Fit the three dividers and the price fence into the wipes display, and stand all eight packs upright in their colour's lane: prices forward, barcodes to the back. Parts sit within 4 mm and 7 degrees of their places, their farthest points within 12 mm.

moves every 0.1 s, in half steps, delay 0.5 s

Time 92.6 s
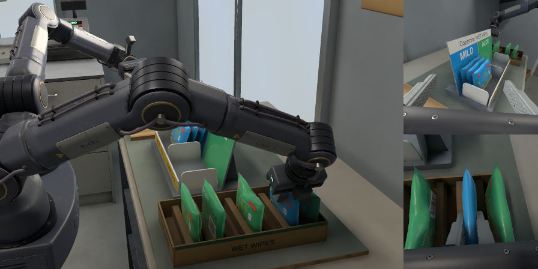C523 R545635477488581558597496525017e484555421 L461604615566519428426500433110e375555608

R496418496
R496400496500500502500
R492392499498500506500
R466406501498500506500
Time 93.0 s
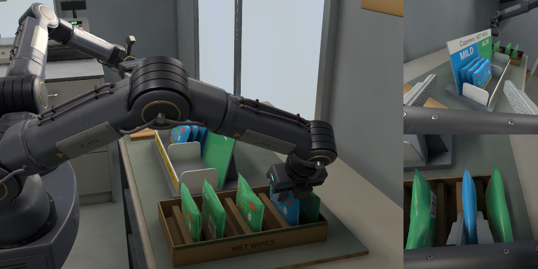C523 R545633477488581558597496525016e483555421 L461604615566519428426500433110e375555608

R430432501
R402462502500500502500e435428465
R390482502
R388494505
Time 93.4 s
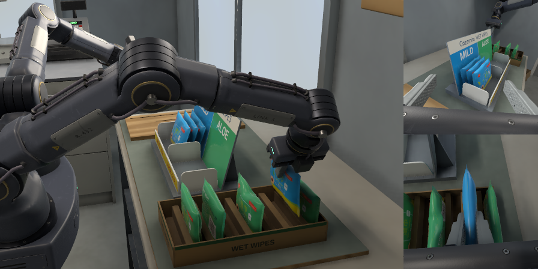C523 R544616477488581558597497525015e480548421 L461604615566519428426500433110e375555608

R388496511
R394496530
R406498549500498502500
R423498572
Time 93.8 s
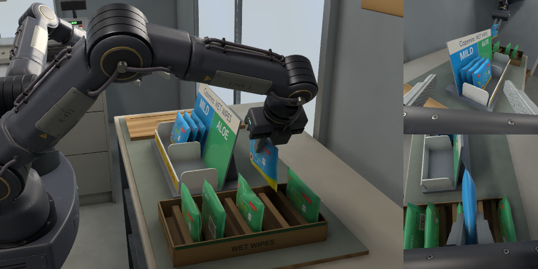C523 R530604477486581557597500524015e470535418 L461604615566519428426500433110e375555608

R443496589
R458496602
R466498603
R470498603
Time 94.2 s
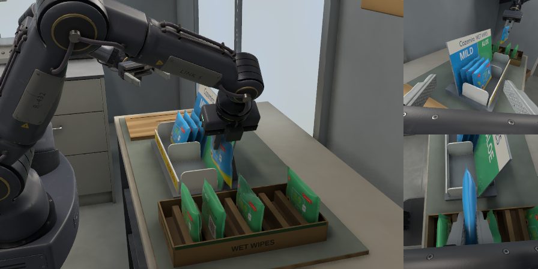C523 R507604482486581557597500524015e455523414 L461604615566519428426500433110e375555608

R470496605
R470496607
R472498602
R470498605e517514569
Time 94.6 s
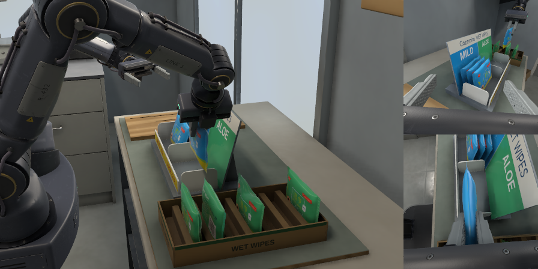C523 R496604501485581557597501525015e453520419 L461604615566519428426500433110e375555608

R472498602e513516569
R472496604e508518576
R470496607e502520582
R472496602e498522582
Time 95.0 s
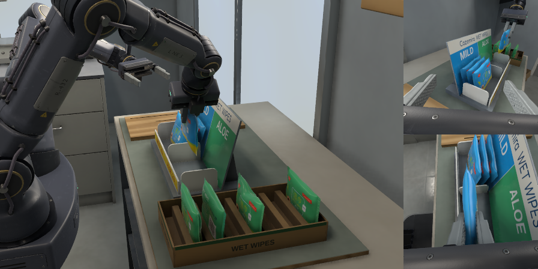C523 R490603524485581557597501525015e457521432 L461604615566519428426500433110e375555608

R472498600e494524583
R476496584e493522569
R483498560
R490496533
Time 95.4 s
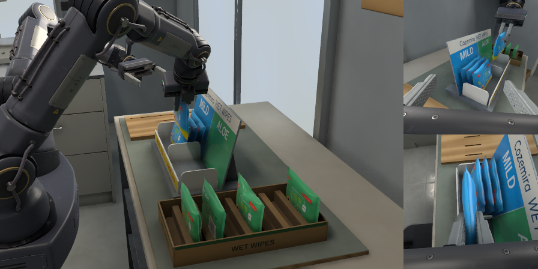C523 R484603546485581557597501525015e459525447 L461604615566519428426500433110e375555608

hold
R498496498
hold
hold
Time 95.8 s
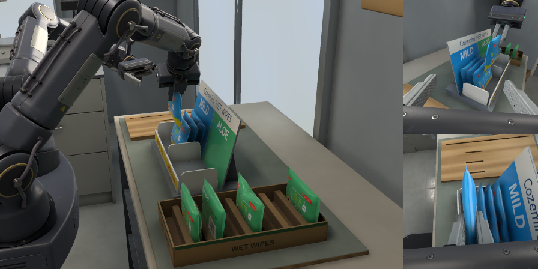C523 R479603566485581557597501525015e458529463 L461604615566519428426500432110e375554608

hold
hold
R500498494
hold
